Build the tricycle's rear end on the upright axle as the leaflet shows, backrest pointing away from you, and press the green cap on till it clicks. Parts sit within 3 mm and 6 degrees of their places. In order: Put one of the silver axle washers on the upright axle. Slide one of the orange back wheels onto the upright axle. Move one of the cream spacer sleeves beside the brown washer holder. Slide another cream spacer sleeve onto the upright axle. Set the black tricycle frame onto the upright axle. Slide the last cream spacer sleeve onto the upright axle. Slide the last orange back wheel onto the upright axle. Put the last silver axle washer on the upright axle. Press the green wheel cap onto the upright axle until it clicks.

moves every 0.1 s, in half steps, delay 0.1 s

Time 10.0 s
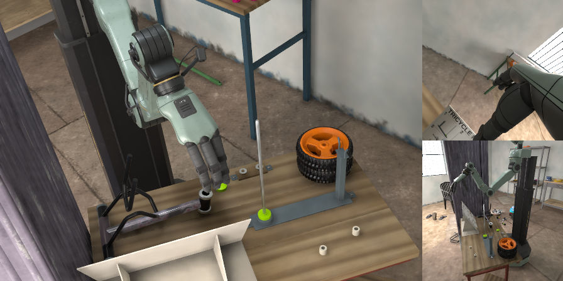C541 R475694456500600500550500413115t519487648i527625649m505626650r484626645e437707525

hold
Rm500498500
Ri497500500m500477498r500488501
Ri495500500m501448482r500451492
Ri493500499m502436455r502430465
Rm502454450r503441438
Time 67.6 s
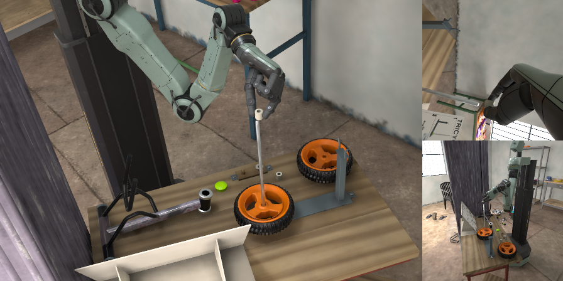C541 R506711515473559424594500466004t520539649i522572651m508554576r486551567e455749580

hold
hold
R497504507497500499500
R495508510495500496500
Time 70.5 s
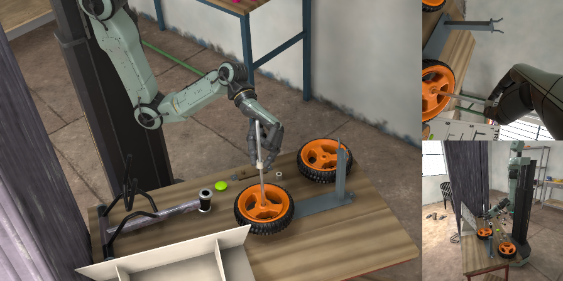C541 R504758516473558423594498465004t520540649i522572651m508554576r486551567e422763593

R500608500
R498606501
R498594501
R501578502
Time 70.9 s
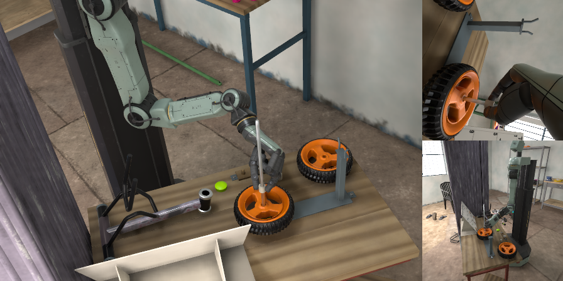C541 R504781516473558423594498466004t520540649i522573651m508554576r486551567e412764597

R501558502
R500538500
R500520500
hold
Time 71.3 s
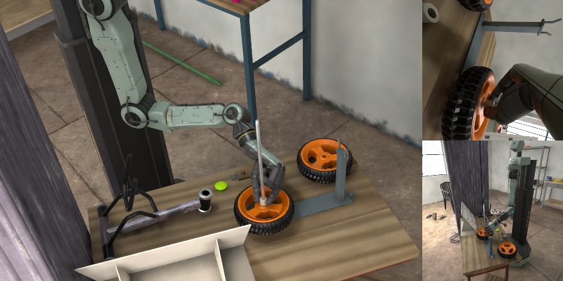C541 R504793516473558423594498466004t520540649i522573651m508554576r486551567e410764598

hold
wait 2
R501498502
hold
hold
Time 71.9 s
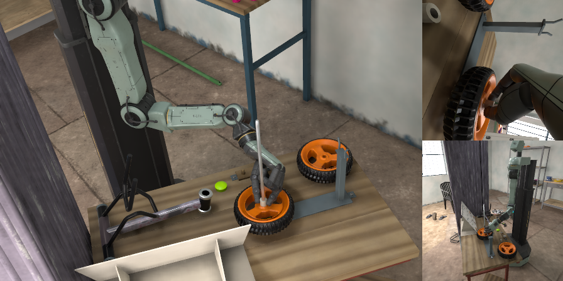C541 R505793516474558423594497466004t520540649i522573651m508554576r486551567e410764598

Rt502509497i501492497
Rt500503499i500497499
Rt500499500i500501500
hold
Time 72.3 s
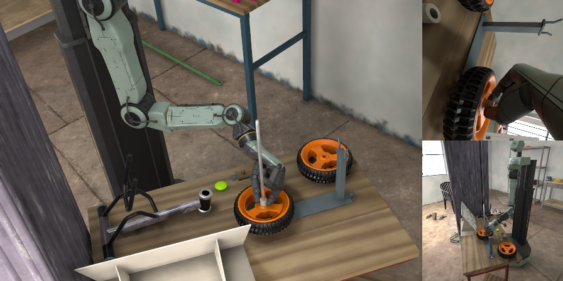C541 R505793516474558423594497466005t520539649i522573650m508554576r486551567e410764598

Rt500499500i500501500
R500498500
Rt500497500i499503500
Rt500495500i499505500m500499503r500499503
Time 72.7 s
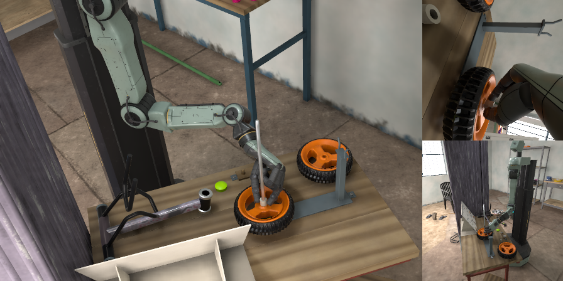C541 R505793516474558423594497466007t520538649i522575651m508554576r486551567e410764598

Rt500492500i499508500m500497505r500498507
Ri499506499m500499509r500497508
Rm500500507r500498507
Rm500500505r500500505
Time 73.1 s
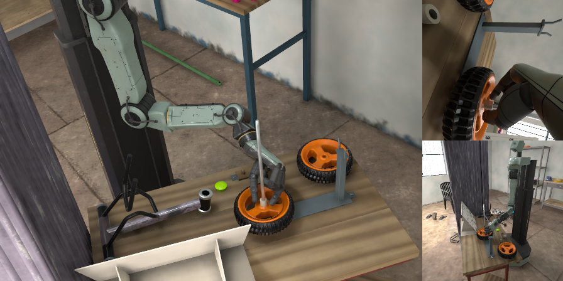C541 R505793516474558423594497466017t519530649i520582650m508552582r486549574e410764598

R499500503m500500503
R504496514m500500503r500500502
R509490527
R512480539m500501502
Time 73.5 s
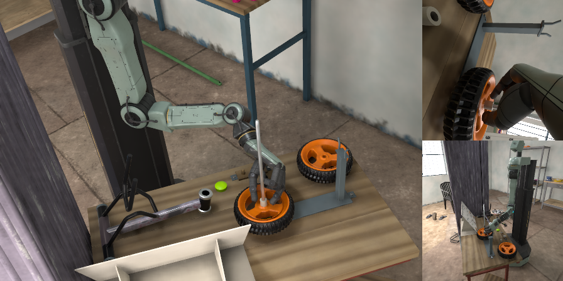C541 R505792518474558423594497466019t519529649i520583650m508552587r486549579e410764598

R515470547
R517462548
R516458542
R508472525
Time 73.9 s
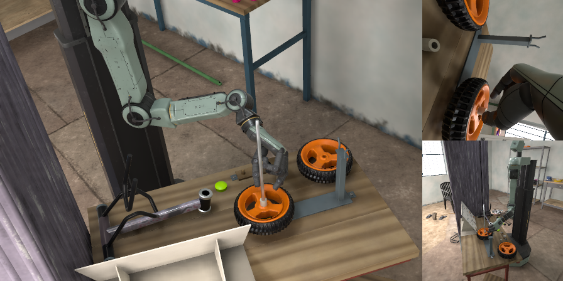C541 R508786527474558423594497466019t519529649i520583650m508552589r486548579e411764598

hold
hold
hold
hold
hold
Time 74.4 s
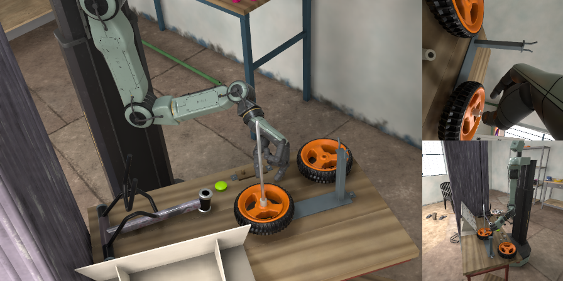C541 R509783531474558423594497466019t519529649i520583650m508553589r486548579e412764598

Rt500499500i500502501m500500502
Rt500490501i501509502m499498511r500499506
Rt500475502i500526502m498512537r499503530
Rt500468500i505534499m496547555r497534560
Rt500470497i503528497m498570545r497567557
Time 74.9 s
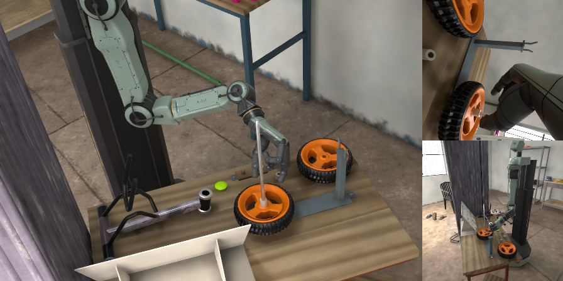C541 R509783531474558423594497466048t519512651i521603653m507556617r486547600e412764598

Rt500481496i506516497m499559520r499566532
Rm501528503r500545505
Rm500510499r500520498
Rm500504500
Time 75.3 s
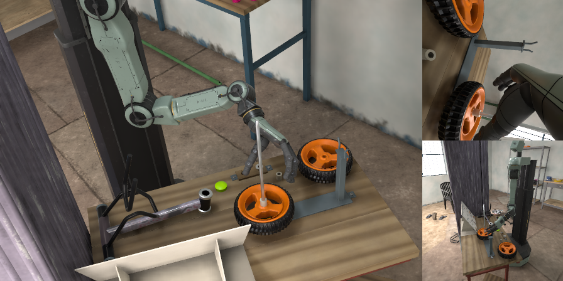C541 R509783531474558423594497466115t519488647i527625649m505622650r484621646e412764598

hold
hold
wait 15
B495500500
B482500500
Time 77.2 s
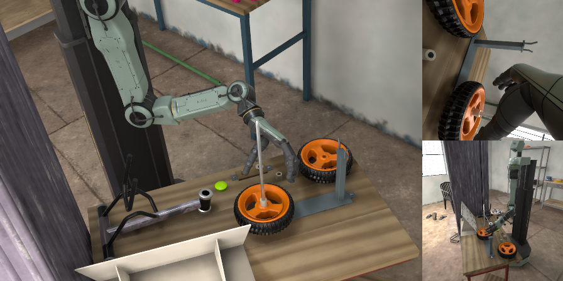C541 R509783531474558423594497466115t519488647i527625649m505626650r484626645e412764598

B469500500
B460500500
B457500500
B460500499
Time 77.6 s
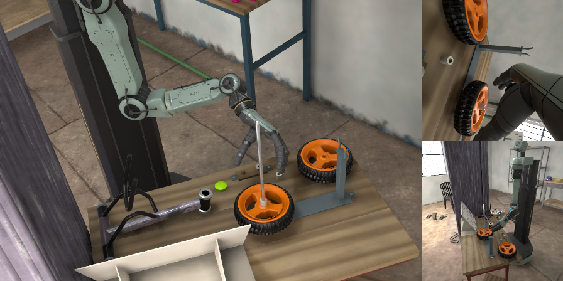C541 R502782544474558423594497466115t519488647i527625649m505626650r484626645e406764608

B471500499
B485500500
hold
hold
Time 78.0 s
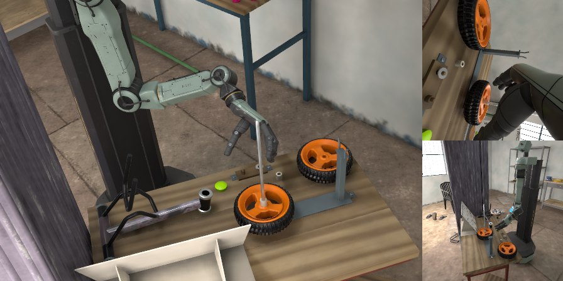C541 R496782553474558423594497466115t519488647i527625649m505626650r484626645e400764620

hold
hold
hold
hold
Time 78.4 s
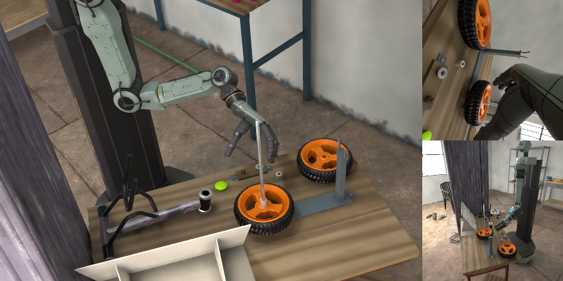C541 R497783552474558423594497466115t519488647i527625649m505626650r484626645e400764620

hold
hold
hold
hold
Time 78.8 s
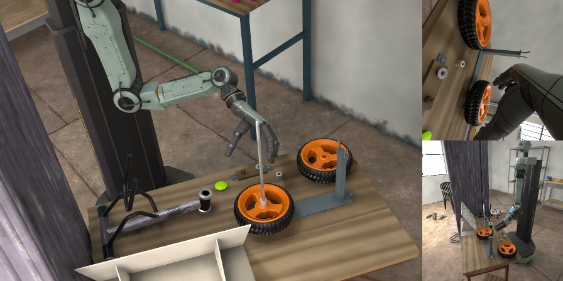C541 R497783552474558423594497466115t519488647i527625649m505626650r484626645e400764620

R479502489498508501500t500507502i500498501m500498500r500498500
R457506479498518504500t500510502i500495501m500494500r500494500
R439508469499526505500t500509501i500494501m500491500r500491500
R429508464497532507500i500495500m500495500r500495500
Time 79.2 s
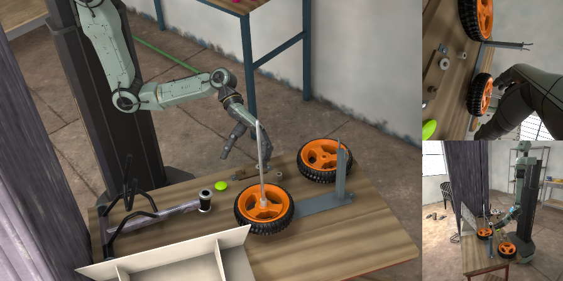C541 R490783549466557425591498458107t519495649i527621650m505622650r484622645e399764620

R419510458495536508500t500502500i500496500m500495500r500495500
R410512456495538508500t500501500i500496500m500496500r500496500
R408518455495540508500t500502500i500499500m500499500r500497500
R406522454496540509500t500509501i500497501m500499500
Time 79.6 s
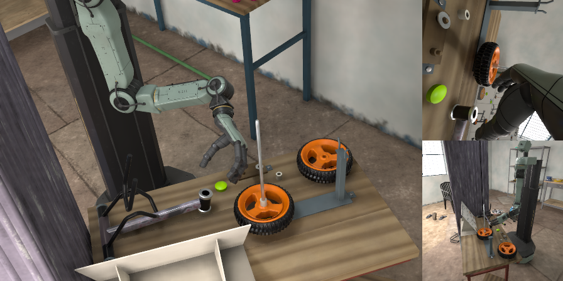C541 R470786541444553436575501434097t519498649i527615650m505615650r484615645e397764620

R406522454497538511500t500499500i500499500m500499500
R407520451497538511500t500503500i500498500m500498500
R408516448497540511500t500496499i500500499
R411514449499540510500
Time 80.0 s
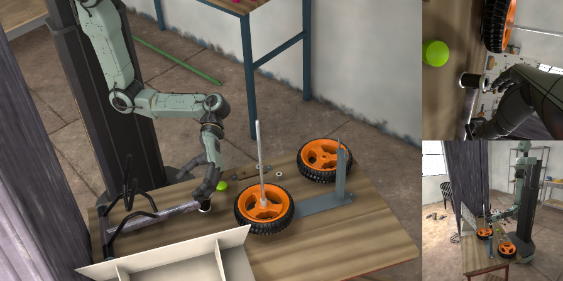C541 R448790531424547456552505415092t519502649i527613650m505614650r484615645e397764619

R421522454499536510500
R436532464498528508500t500498500
R459540478499518505500
R479542489499508503500
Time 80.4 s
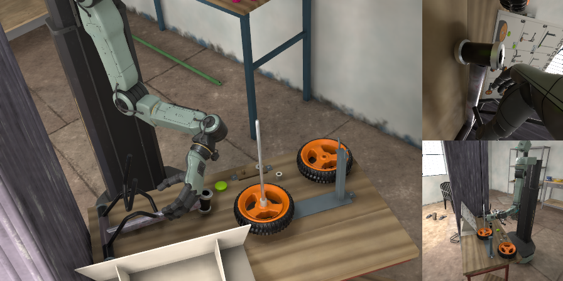C541 R431796523412542476529507405096t519499649i527614650m505614650r484615645e401764615

R492526495
R500508500500500500500
hold
hold
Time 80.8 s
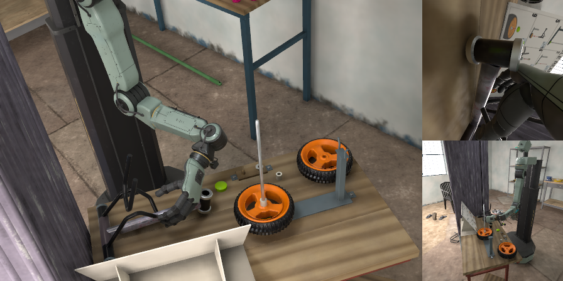C541 R430801522411541478527507404096t519498649i527614650m505614650r484615645e402764614

R485506495t500502500i500498500m500498500r500498500
R470514490t500505500i500494500m500495500r500495500
R461518489t500505500r500495500
R461518489t500505500i500495500m500495500r500495500
